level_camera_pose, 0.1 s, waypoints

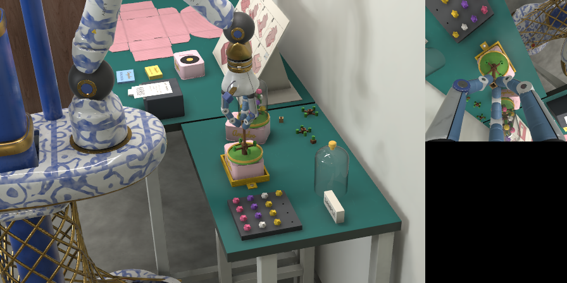R 23 892 1530, -1 100 1, -63 -1 78, 7, tips 0 -15 147, 7 4 146, -10 7 147. Base. Camera 1053, -3 53 85, 100 5 0
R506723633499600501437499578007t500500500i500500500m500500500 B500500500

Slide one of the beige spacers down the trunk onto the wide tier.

R506732633499600501437499578000t500504498i499500499m503495498
